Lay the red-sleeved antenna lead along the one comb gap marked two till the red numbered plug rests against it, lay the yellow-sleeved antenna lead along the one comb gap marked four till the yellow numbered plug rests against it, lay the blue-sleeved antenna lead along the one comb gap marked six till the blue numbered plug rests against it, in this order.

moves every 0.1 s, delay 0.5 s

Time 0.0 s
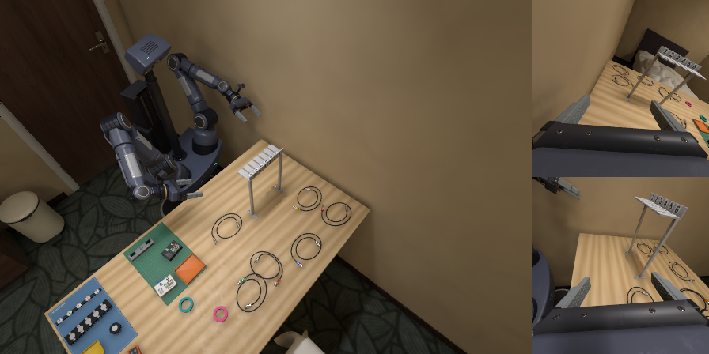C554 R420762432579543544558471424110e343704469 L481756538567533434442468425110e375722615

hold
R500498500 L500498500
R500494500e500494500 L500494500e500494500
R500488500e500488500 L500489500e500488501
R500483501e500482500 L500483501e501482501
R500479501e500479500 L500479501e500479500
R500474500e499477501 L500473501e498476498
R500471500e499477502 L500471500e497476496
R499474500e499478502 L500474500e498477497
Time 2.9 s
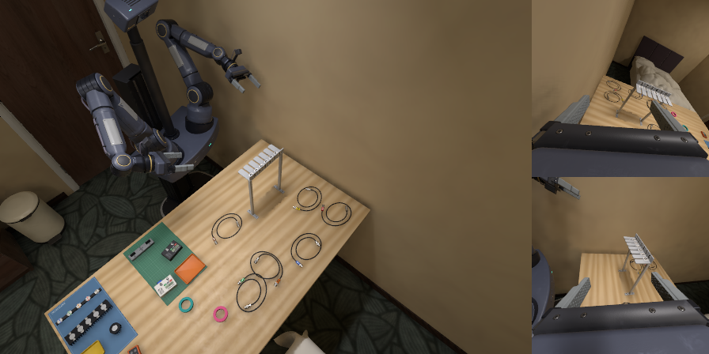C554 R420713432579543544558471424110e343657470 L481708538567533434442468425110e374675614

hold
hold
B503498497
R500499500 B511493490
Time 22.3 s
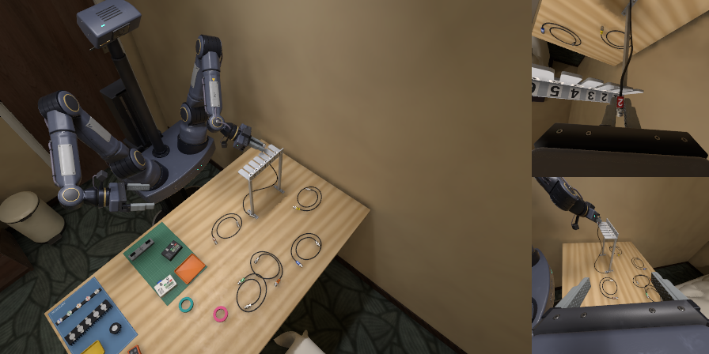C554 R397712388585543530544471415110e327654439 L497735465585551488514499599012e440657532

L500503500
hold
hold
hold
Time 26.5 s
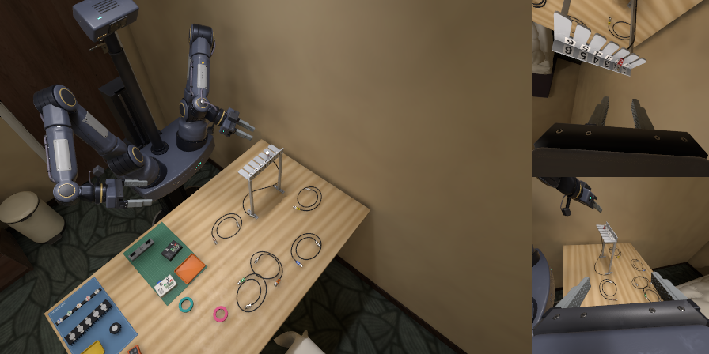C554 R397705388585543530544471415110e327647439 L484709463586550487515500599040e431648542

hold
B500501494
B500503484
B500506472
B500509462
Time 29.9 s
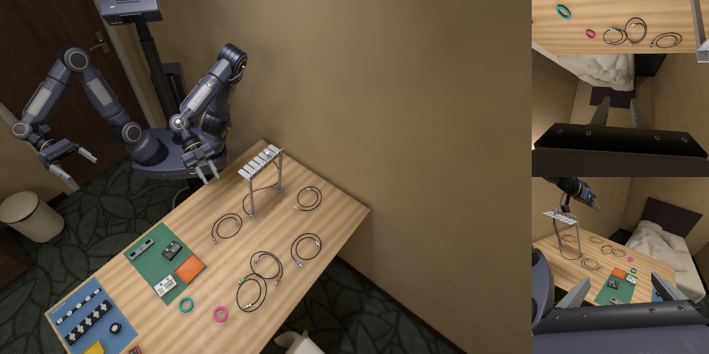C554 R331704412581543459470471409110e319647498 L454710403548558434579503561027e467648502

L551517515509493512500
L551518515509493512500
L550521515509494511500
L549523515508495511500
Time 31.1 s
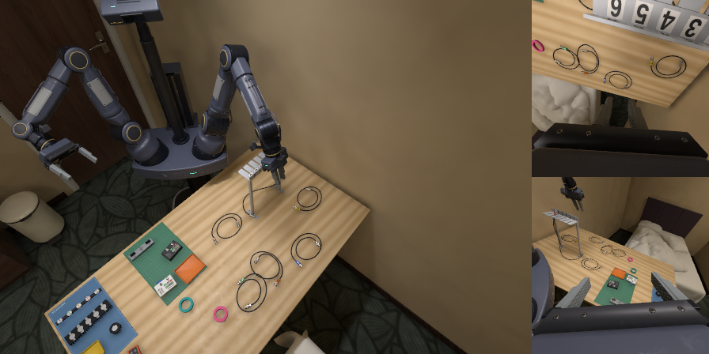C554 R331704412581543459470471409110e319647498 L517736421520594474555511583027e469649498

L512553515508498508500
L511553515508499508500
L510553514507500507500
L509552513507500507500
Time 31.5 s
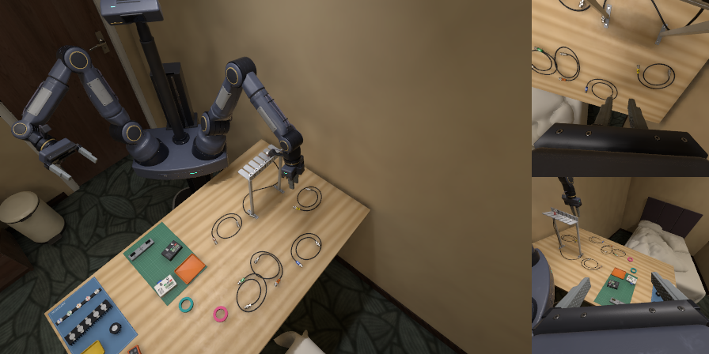C554 R331704412581543459470471409110e319647498 L529754427508599486550508586027e477655482

L506549511507499506500
L504543509506499505500
L502534506504500503500
L501524503
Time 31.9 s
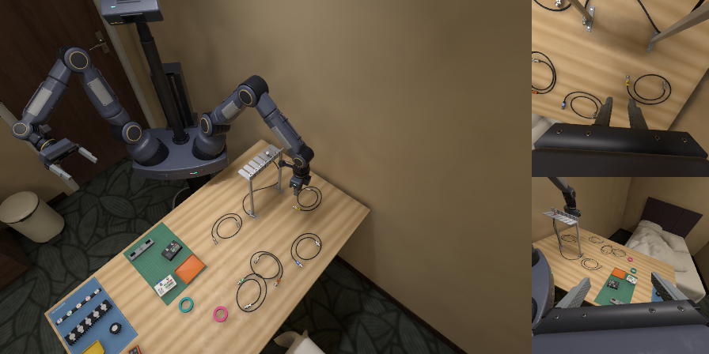C554 R331704412581543459470471409110e319647498 L535777433496600497548504588027e489667469

L500512502500500500500
hold
hold
hold
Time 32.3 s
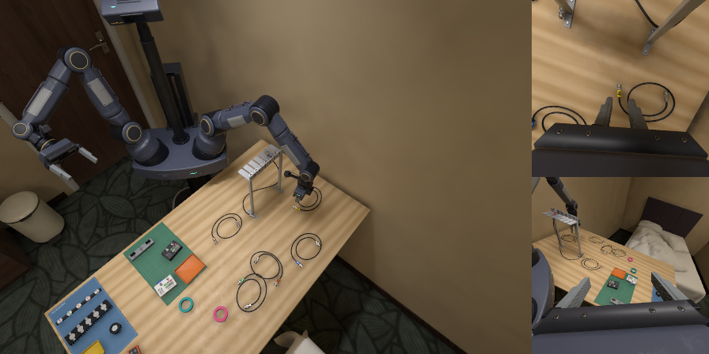C554 R331704412581543459470471409110e319647498 L537796436488599506547500588027e497680461

L499499500
hold
L498499499
hold
hold
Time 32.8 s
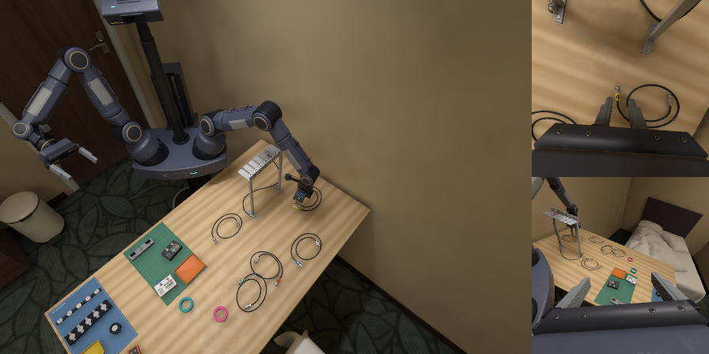C554 R331704412581543459470471409110e319647498 L537799437488599506547500588027e499683460

hold
L498507500500498500500
L496515498500496500500
L494521497500495500500
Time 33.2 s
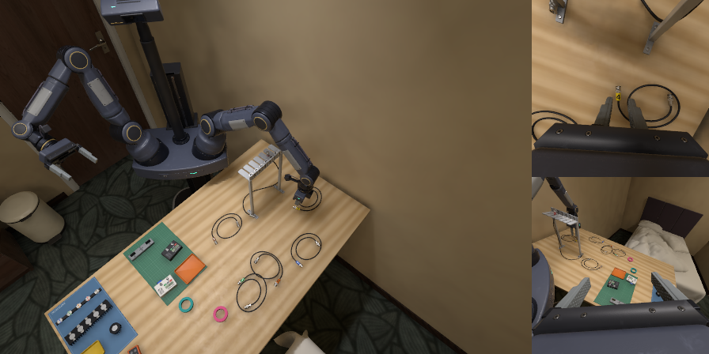C554 R331704412581543459470471409110e319647498 L536799436488599506547500588027e498683460

L494522498500495500500
L495522499500496500500
L497519500
L498516501
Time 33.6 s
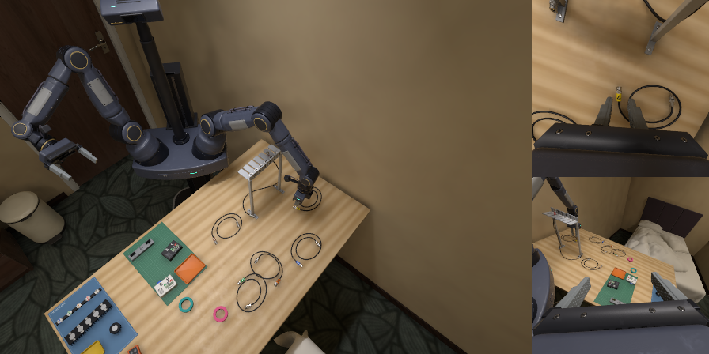C554 R331704412581543459470471409110e319647498 L536802436488599506545500589027e499685458

L498513502
L499507501
hold
hold
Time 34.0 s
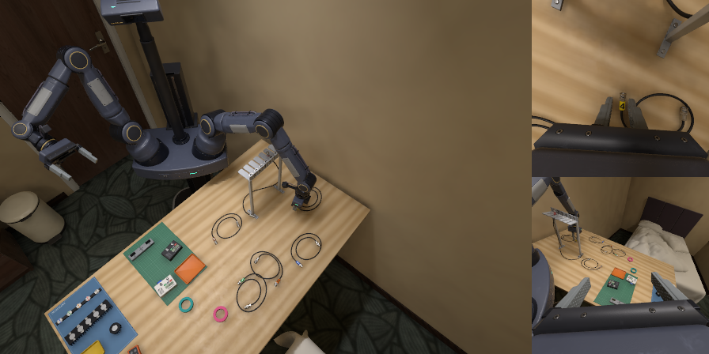C554 R331704412581543459470471409110e319647498 L534811435487599506540500592027e501690456

L500499501500500500473
hold
hold
hold
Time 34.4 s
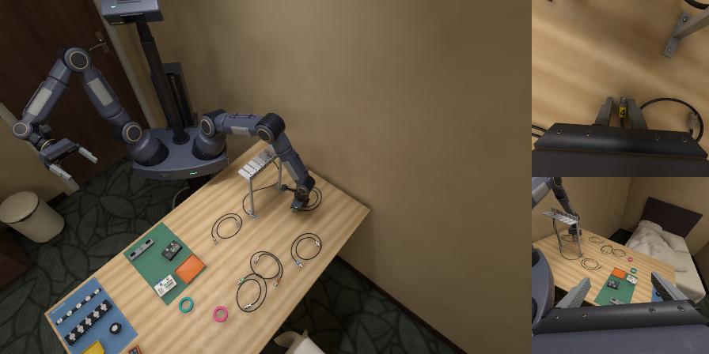C554 R331704412581543459470471409110e319647498 L534815435487599506540500592027e502693455

hold
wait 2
L500499502
L500499503
hold
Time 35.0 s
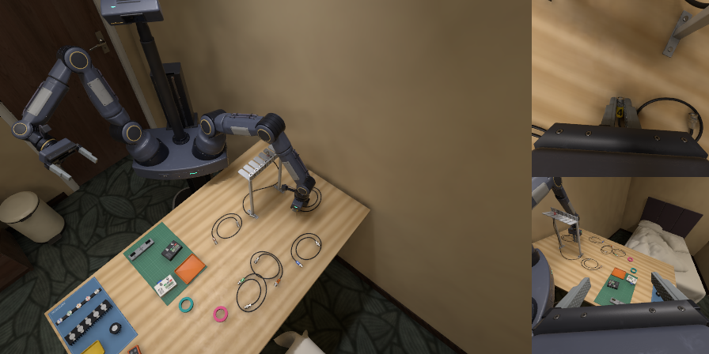C554 R331704412581543459470471409110e319647498 L534815435487599506540500592012e502693455

hold
hold
L500487501
L500473501
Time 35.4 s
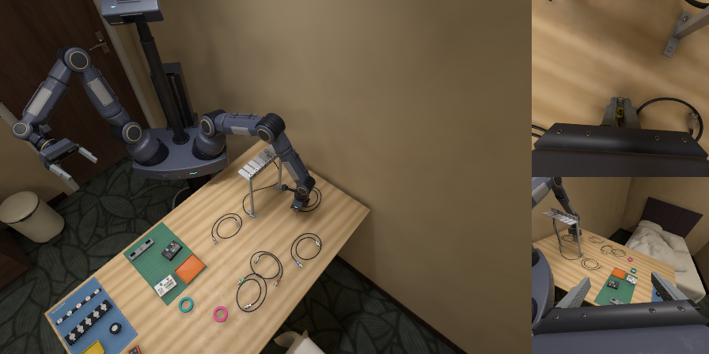C554 R331704412581543459470471409110e319647498 L534815435487599506540500592012e502693455

L500461502501504498500
L500458504502509497500
L501458505504513495500
L502461506505516494500
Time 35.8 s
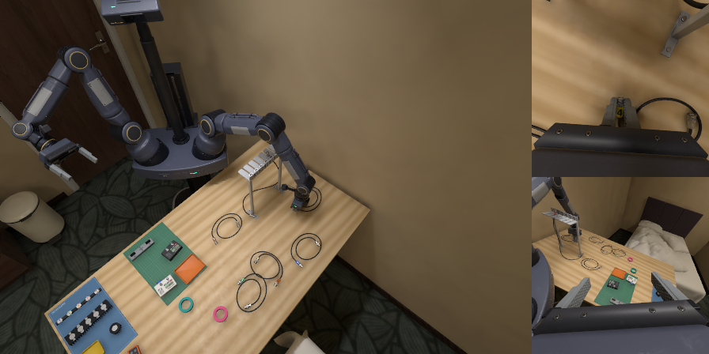C554 R331704412581543459470471409110e319647498 L534815436487599506540500592012e502692455

L502462505506518493500
L503460506506518493500
L503460506507518494500
L504458506507518494500
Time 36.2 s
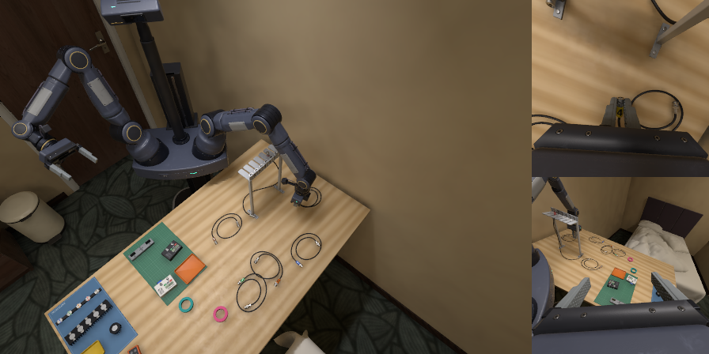C554 R331704412581543459470471409110e319647498 L535799437491599508547497588012e495680459

L504458506508518495500
L504457506508518495500
L504456507508518495500
L504456507508518496500
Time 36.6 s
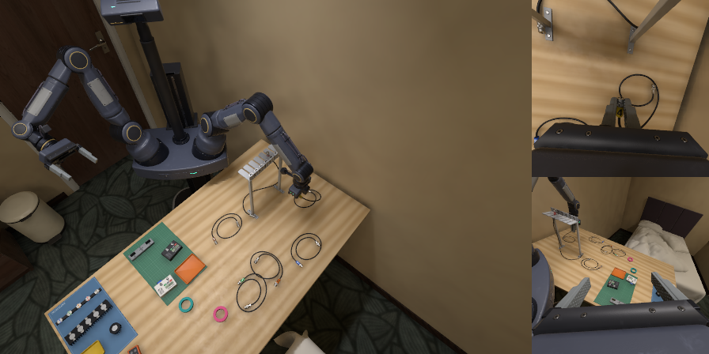C554 R331704412581543459470471409110e319647498 L536783438504599517567485573012e487669461

L504456506509517496500
L505454505509517496500
L504452505509518496500
L504451506509518497500
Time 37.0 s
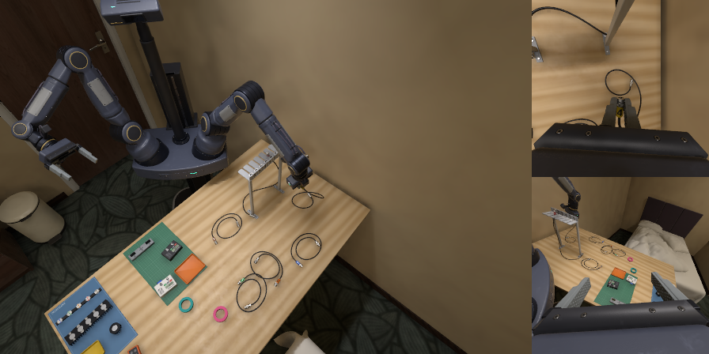C554 R331704412581543459470471409110e319647498 L537766441517595525582473550012e479661467

L504452506509517498500
L505450505509517498500
L505448504509518497500
L504447504509518497500
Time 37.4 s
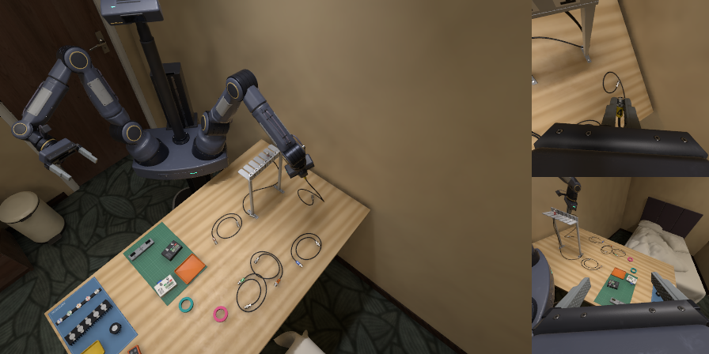C554 R331704412581543459470471409110e319647498 L539747443529591530590463524012e474655475

L504446504510517498500
L504445504510517498500
L505444502509518498500
L504443502509518498500
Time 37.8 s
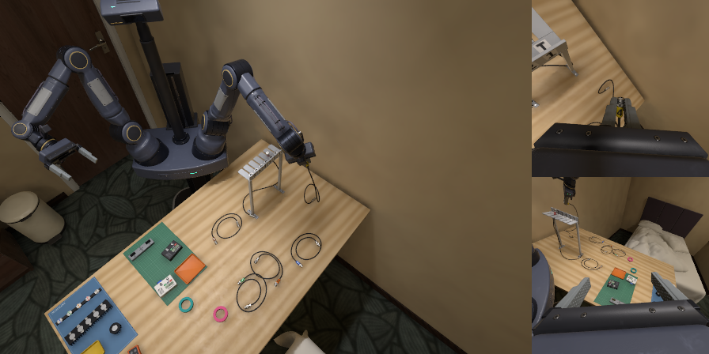C554 R331704412581543459470471409110e319647498 L541727445540586533591459496012e471651484

L504442502509517498500
L503440501509517498500
L499442498508517498500
L494443493507517498500
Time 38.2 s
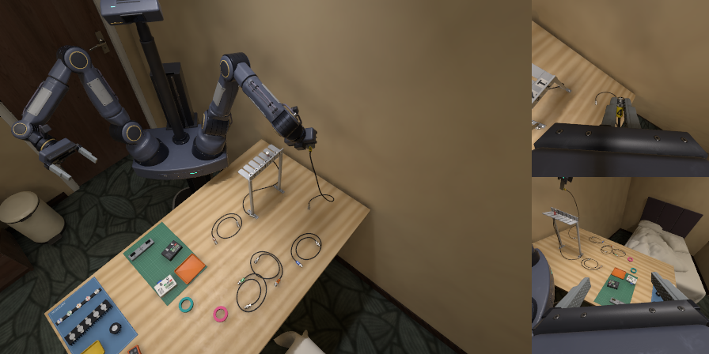C554 R331704412581543459470471409110e319647498 L543704446551580532585459467012e469649492

L485447485507517497500
L477454477507516497500
L468463469507516497500
L463473465507516497500
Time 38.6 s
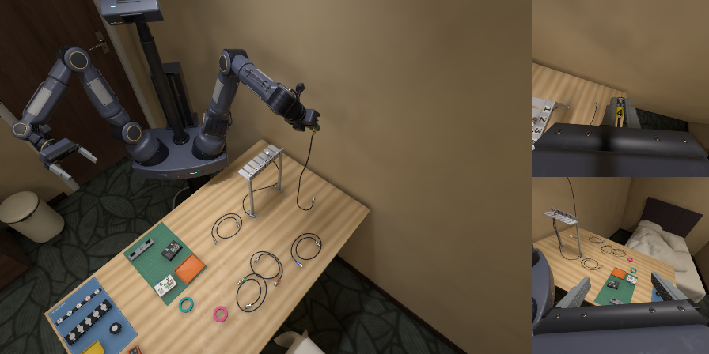C554 R331704412581543459470471409110e319647498 L544680446560575528573463442012e468649495

L459483462506516497500
L458490462505515497500
L457494461505515496500
L457497460505515496500
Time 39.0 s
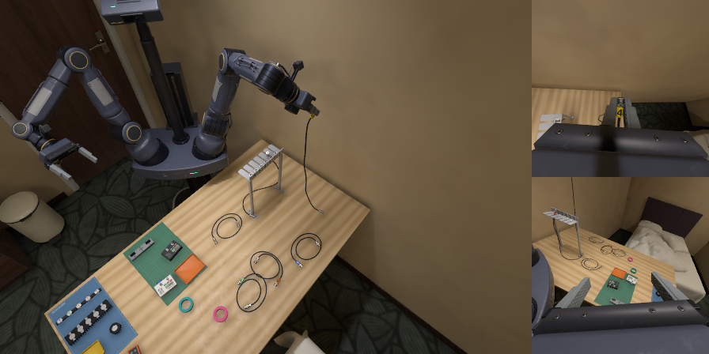C554 R331704412581543459470471409110e319647498 L537659439568570519555467423012e467648492

L459499462505514496500
L462499465504512496500
L465499469503511496500
L468499472503510497500
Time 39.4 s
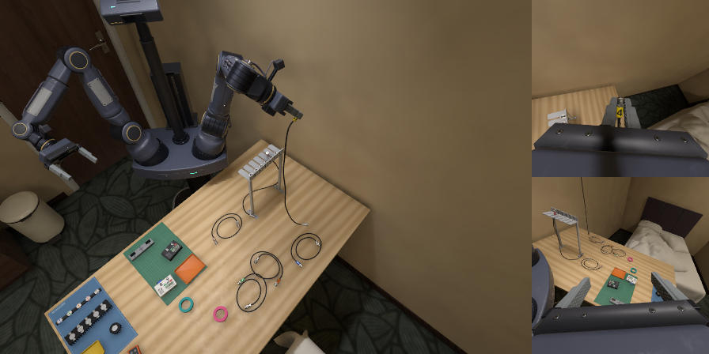C554 R331704412581543459470471409110e319647498 L520652423575566509535473410012e464648486

L474499478502508497500
L478499481502507497500
L483499486501505498500
L486499489501504499500
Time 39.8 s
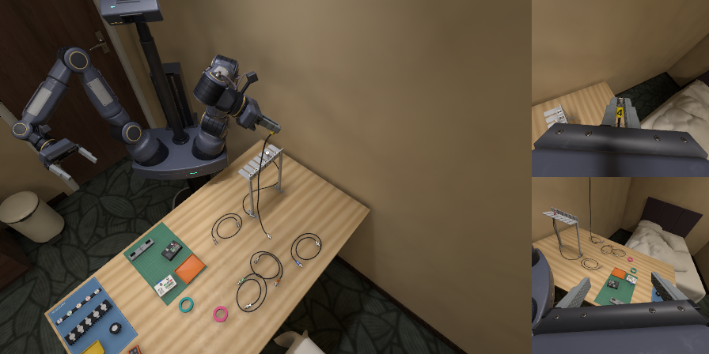C554 R331704412581543459470471409110e319647498 L504652407579561499515478404012e459648478

L493499495
hold
L501499502
hold
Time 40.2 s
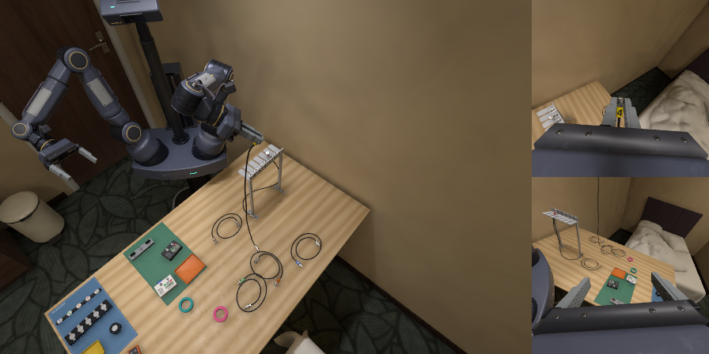C554 R331704412581543459470471409110e319647498 L493652397581557492503481402012e455649473

hold
hold
L501500503
hold
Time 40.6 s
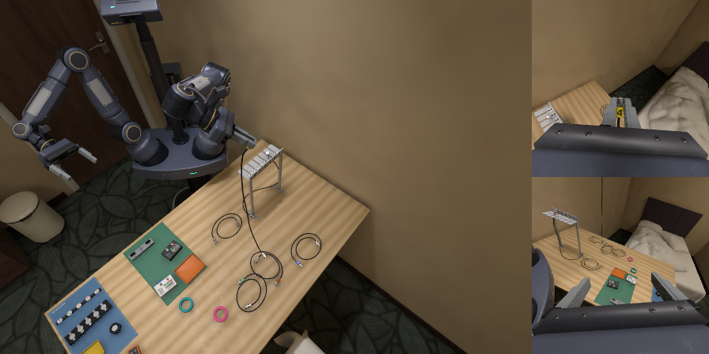C554 R331704412581543459470471409110e319647498 L490652395582557490501481402012e454649471

hold
hold
hold
B496496501
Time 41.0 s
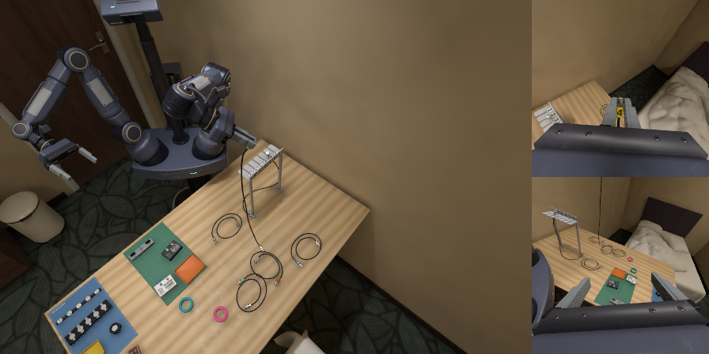C554 R331704412581543459470471409110e319647498 L490652394581557490501481402012e454649471

B487489503
B477480505
B468472507
B462465509
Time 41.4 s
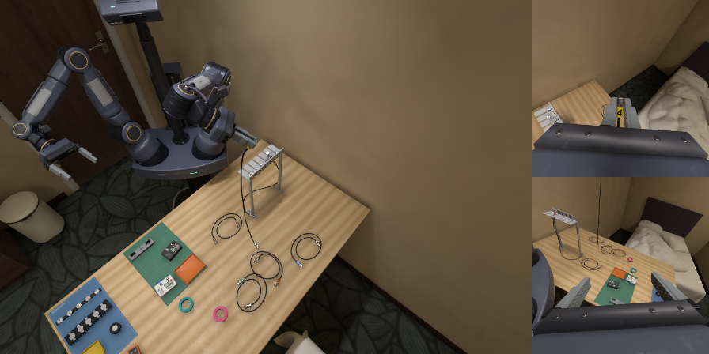C554 R331704412581543459470471409110e319647498 L490652395581557490501481402012e454649472

B455459511
B452456512
B450455513
B453457512
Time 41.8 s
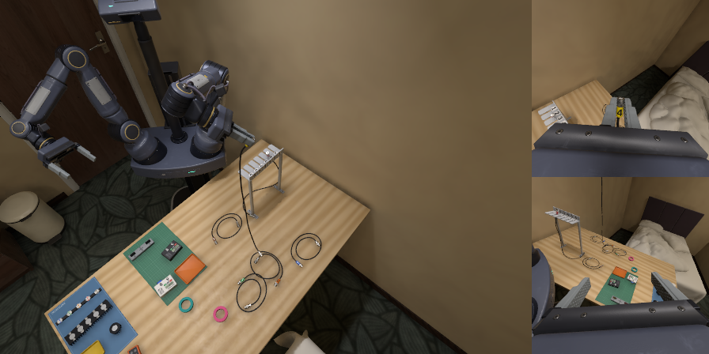C554 R326704417581543460471471409110e311647504 L486652402581557491502481402012e446649480

B455459511
B460464510
B467470508
B475478506
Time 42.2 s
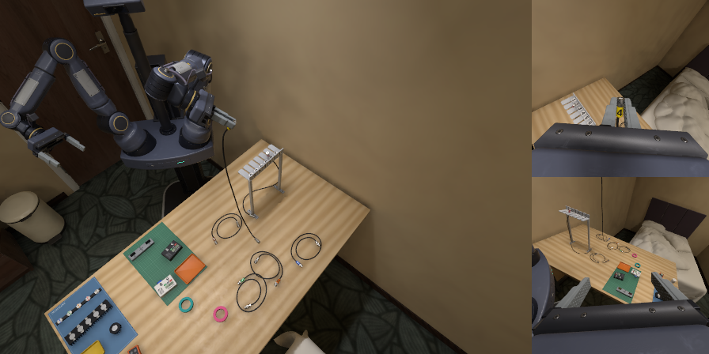C554 R309704431582543463473471408110e291647518 L469652421582557493505481402012e427649499

L503501500500500500500 B485487503
hold
hold
hold
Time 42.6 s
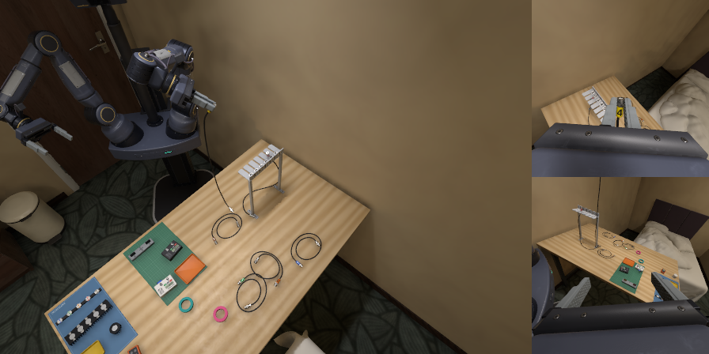C554 R293704444584543465476471407110e273647530 L453652439582557496508481402012e410649514

hold
hold
hold
hold
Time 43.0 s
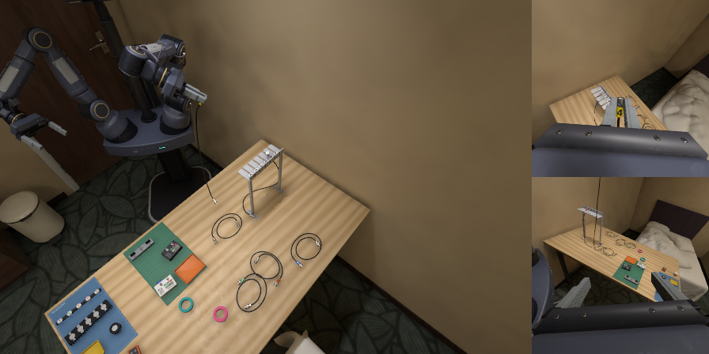C554 R288704448584543466477471407110e269647533 L448652444582557496509481402012e406649518

hold
L508501506500502503500
L517504512499504506500
L528505521499505508500
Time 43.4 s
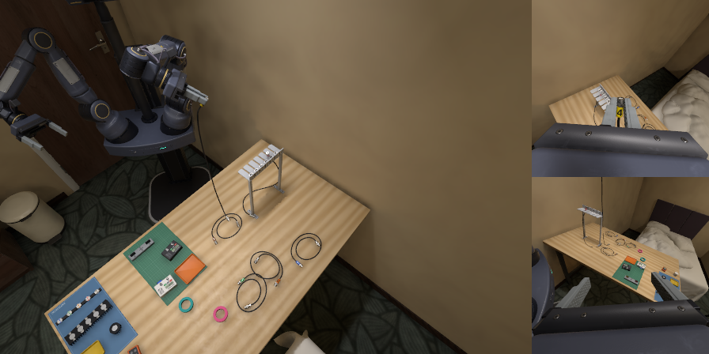C554 R288704448584543466477471407110e269647532 L448652444582557497509481402012e406649518

L535507527499506509500
L537513529499508509500
L536521528498509508500
L531532523499509506500
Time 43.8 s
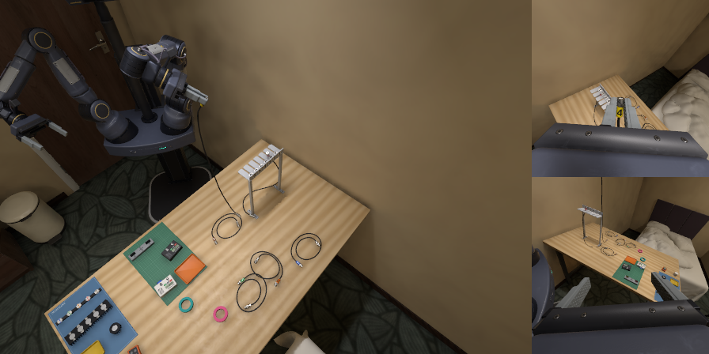C554 R288704448584543466477471407110e269647532 L450652445581559495508482402012e408649521

L524542517500509504500
L516548508500509500500
L510550503500509496500
L506552500502509492500
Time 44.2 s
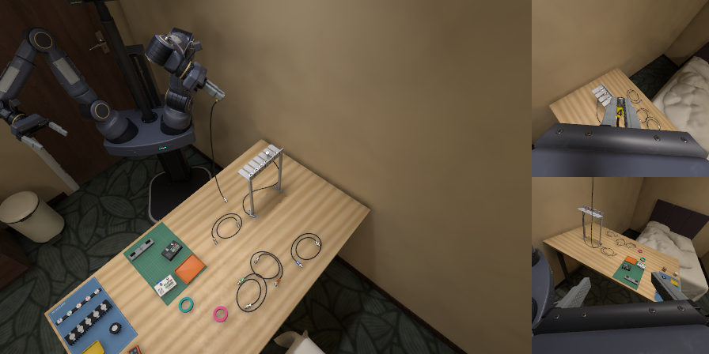C554 R288704448584543466477471407110e269647532 L465657455572568487500481402012e415648536

L504550498503508488500
L504547497503507485500
L504543497503507483500
L504537498503506483500
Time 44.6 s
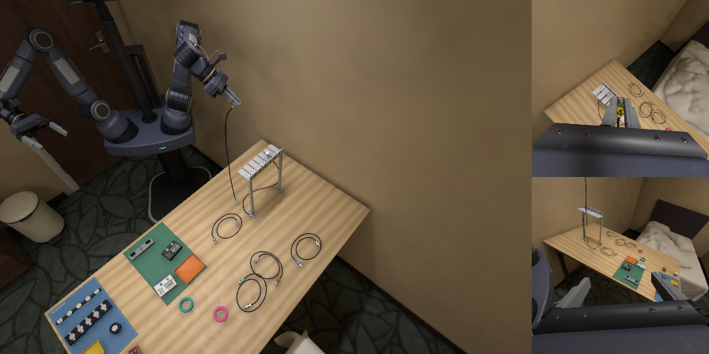C554 R288704448584543466477471407110e269647532 L474675460568570478488481403012e417648549

L503533498504505483500
L503531498504504483500
L504531498503504483500
L506534497502503487500
